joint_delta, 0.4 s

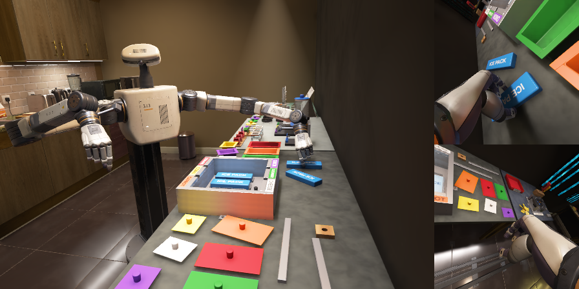R joints 75 76 -58 115 72 -78 38, 522 -360 993, 0 0 -100, 100 0 0, 13, tips 15 27 124, 15 67 125, 6 44 74, -10 40 66, -21 39 59. L joints 69 63 -74 59 114 -55 -72, 632 496 806, 17 13 -98, -61 79 0, 28, tips 15 -16 124, 15 -75 125, 6 -43 70, -10 -40 62, -21 -39 56. Torso joints 602. Base. Camera 1424 -557 1282, -79 55 -27, 59 81 -6

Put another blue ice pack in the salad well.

R499501500500500502500499t500500500i499501500m500500500r500500500l500500500 L575526492550487455563485t502477495i502521496m500500496r500500497l500500497 T501 B500500500
